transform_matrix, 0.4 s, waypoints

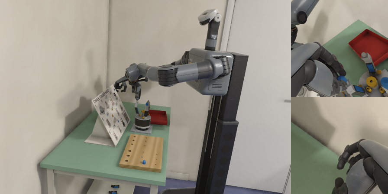R 527 -479 169, -1 0 -100, 94 -33 -1, 7, tips 17 30 107, 25 63 109, 6 44 75, -13 40 67. L 436 -162 226, -7 -2 -100, 30 95 -4, 7, tips 16 -35 124, 25 -59 125, 6 -58 124, -14 -43 56. Base. Camera 692 1313 679, -20 -94 -29, -98 18 8
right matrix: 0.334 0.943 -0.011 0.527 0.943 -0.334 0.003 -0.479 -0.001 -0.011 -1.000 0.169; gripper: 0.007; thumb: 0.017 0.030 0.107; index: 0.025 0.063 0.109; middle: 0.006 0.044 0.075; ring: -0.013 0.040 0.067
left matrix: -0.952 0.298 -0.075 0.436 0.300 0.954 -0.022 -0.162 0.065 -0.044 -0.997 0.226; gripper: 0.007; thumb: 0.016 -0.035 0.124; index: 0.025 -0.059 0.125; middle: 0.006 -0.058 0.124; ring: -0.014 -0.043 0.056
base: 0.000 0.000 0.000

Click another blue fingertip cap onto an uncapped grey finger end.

right matrix: 0.334 0.943 -0.011 0.527 0.943 -0.334 0.002 -0.479 -0.002 -0.011 -1.000 0.169
left matrix: -0.946 0.296 -0.135 0.438 0.301 0.954 -0.019 -0.162 0.123 -0.059 -0.991 0.222; gripper: 0.000; thumb: 0.018 -0.050 0.119; index: 0.024 -0.049 0.122; middle: 0.006 -0.054 0.122; ring: -0.013 -0.043 0.057
